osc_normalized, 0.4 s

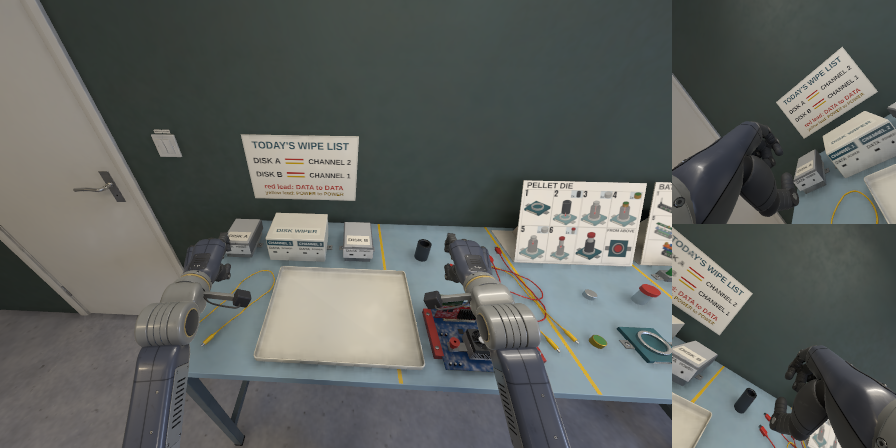R 557 -271 240, 67 -6 -74, 74 -6 67, 16, tips 17 25 107, 17 69 107, 6 44 74, -10 40 66, -22 39 59. L 559 268 240, 67 5 -74, -74 -6 -67, 15, tips 17 -25 106, 17 -68 107, 6 -43 75, -10 -40 66, -21 -39 60. Base. Head 0 37. Camera 118 1 682, 80 0 -61, 0 -100 0

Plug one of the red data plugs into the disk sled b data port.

[0.002, -0.002, -0.001, 0.000, 0.000, 0.000, 0.68, 0.000, 0.000, 0.000, 0.000, 0.000, 0.000, 0.000, 0.000, 0.000, 0.000, 0.000, 0.000, 0.000, 0.000, 0.000, 0.003, -0.002, -0.001, 0.003, 0.002, 0.000, 0.67, 0.000, 0.000, 0.000, 0.000, 0.000, 0.000, 0.000, 0.000, 0.000, 0.000, 0.000, 0.000, 0.000, 0.000, 0.000, 0.424, -0.570, -0.025, 0.000, 0.000]
